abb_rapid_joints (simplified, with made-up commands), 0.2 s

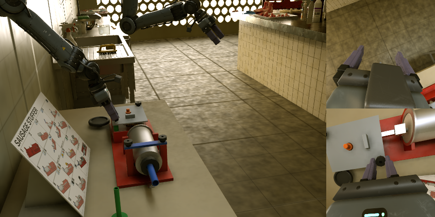R joints -41 62 -37 114 6 -27 -145, 148 -300 133, 33 19 -92, 50 -87 0, 28. L joints -15 7 0 125 -2 -70 3, 466 275 346, 64 6 -77, -3 -99 -10, 94. Torso joints 725. Base. Camera 748 -1402 643, -31 88 -37, 95 32 -4
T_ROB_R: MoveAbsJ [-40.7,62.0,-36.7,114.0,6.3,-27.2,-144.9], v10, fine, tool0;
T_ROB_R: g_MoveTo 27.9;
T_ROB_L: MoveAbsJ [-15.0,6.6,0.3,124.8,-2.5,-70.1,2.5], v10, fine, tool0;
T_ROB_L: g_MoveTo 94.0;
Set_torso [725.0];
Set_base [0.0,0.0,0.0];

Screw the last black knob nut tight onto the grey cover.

T_ROB_R: MoveAbsJ [-40.4,61.5,-36.9,113.5,6.0,-27.5,-145.0], v20, fine, tool0;
T_ROB_R: g_MoveTo 14.5;
T_ROB_L: MoveAbsJ [-15.0,6.5,0.5,124.9,-2.6,-70.2,2.5], v10, fine, tool0;
